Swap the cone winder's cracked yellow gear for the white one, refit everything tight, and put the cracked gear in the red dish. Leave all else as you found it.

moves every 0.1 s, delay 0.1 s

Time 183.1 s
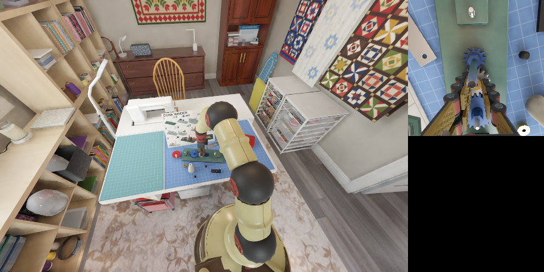C550 R501733398500600500491500400017e520583335

R501502499
hold
R501501499
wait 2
R501501499500500501514
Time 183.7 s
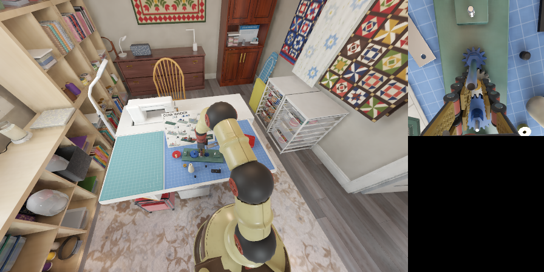C550 R501733398500600500491500400017e520583335

R501501499500500501513
R501501499500500500500
hold
hold
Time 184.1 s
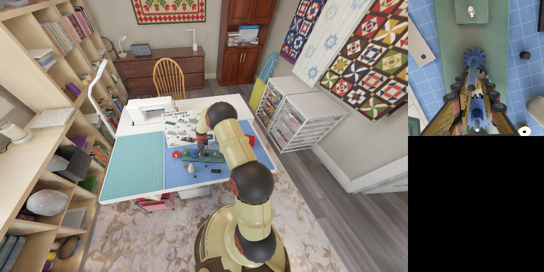C550 R501733398500600500491500400020e520583335

hold
hold
hold
R501499499
R501495499
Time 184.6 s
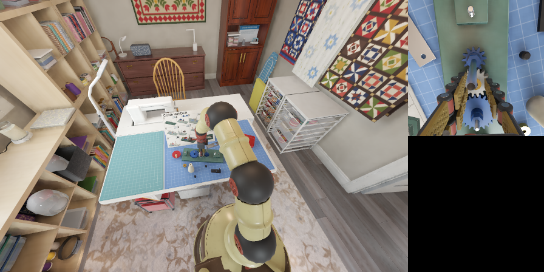C550 R501733398500600500491500400030e520583335

R501484500
R502470500
R505456502500499500500
R508447505500498500500
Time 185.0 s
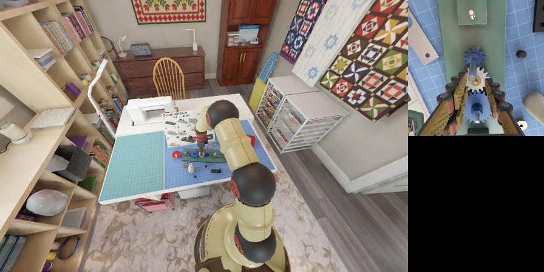C551 R502727397500600500491500400030e521579332

R513446510500497500500
R520450516499495500500
R530462524499492500500
R539480530499489500500
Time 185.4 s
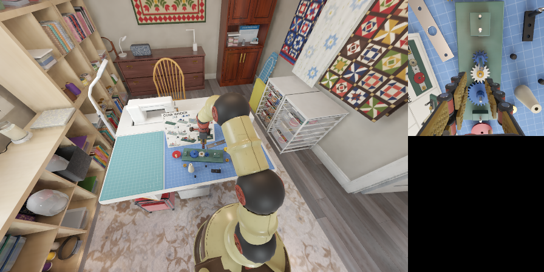C550 R506706402500600501496501400030e526567326

R543500533500488500500
R543516533500488500500
R541526532500489500500
R539534529500489499500
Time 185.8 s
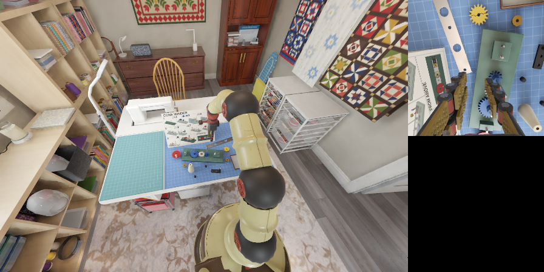C550 R522703414499600500512500401030e534570332

R536538527501490499500
R533541525501490499500
R530542523502491500500
R527544520502492500500
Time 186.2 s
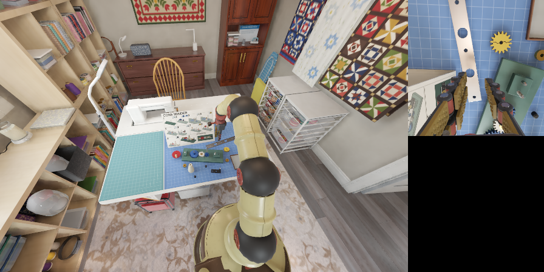C551 R537717425499600499526499404030e541584343

R521539516502495500500
R513531510501497499500
R505519504501498499500
R501508500
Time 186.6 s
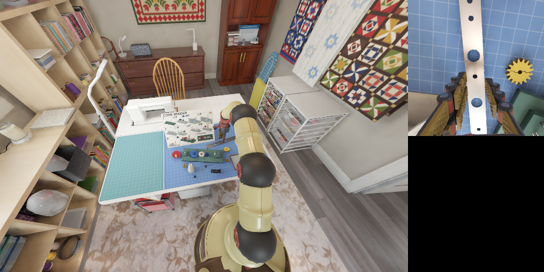C551 R546733432499600499534499406030e545598350

R500501499
hold
hold
hold
